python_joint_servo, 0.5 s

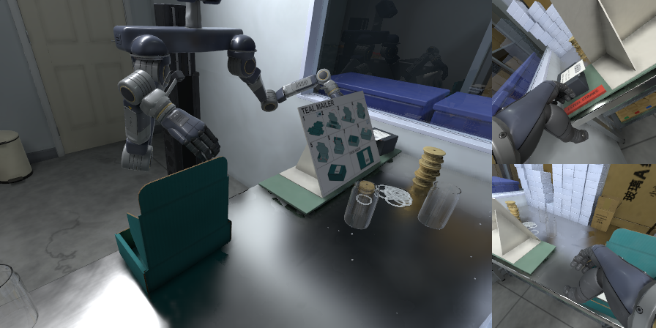R joints 48 40 -20 112 61 -105 15, 456 -241 947, 4 50 -86, 99 9 10, 42, tips 15 18 124, 21 75 125, 4 75 125, -13 76 121, -28 78 109. L joints 91 50 -47 84 66 -75 -33, 435 565 851, 21 0 -98, -98 -1 -21, 75, tips 15 -1 124, 21 -92 125, 4 -92 125, -13 -92 122, -27 -91 108. Torso joints 465. Base. Camera 1016 -627 1275, -63 61 -49, 67 74 5
right.servo_j([0.844, 0.692, -0.347, 1.961, 1.062, -1.826, 0.270])
right.gripper.move(0.042)
right.move_thumb(0.015, 0.018, 0.124)
right.move_index(0.021, 0.075, 0.125)
right.move_middle(0.004, 0.075, 0.125)
right.move_ring(-0.013, 0.076, 0.121)
right.move_little(-0.028, 0.078, 0.109)
left.servo_j([1.588, 0.877, -0.822, 1.459, 1.154, -1.314, -0.574])
left.gripper.move(0.075)
left.move_thumb(0.015, -0.001, 0.124)
left.move_index(0.021, -0.092, 0.125)
left.move_middle(0.004, -0.092, 0.125)
left.move_ring(-0.013, -0.092, 0.122)
left.move_little(-0.027, -0.091, 0.108)
torso.move(0.465)
base.move(0.000, 0.000, 0.000)

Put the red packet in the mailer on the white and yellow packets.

right.servo_j([0.843, 0.694, -0.348, 1.959, 1.061, -1.825, 0.270])
right.move_thumb(0.015, 0.017, 0.124)
right.move_index(0.021, 0.076, 0.125)
right.move_ring(-0.012, 0.075, 0.121)
right.move_little(-0.028, 0.079, 0.109)
left.servo_j([1.508, 0.871, -0.818, 1.352, 1.152, -1.230, -0.630])
left.move_thumb(0.015, -0.002, 0.124)
left.move_middle(0.004, -0.091, 0.125)
left.move_ring(-0.013, -0.093, 0.122)
left.move_little(-0.028, -0.094, 0.107)
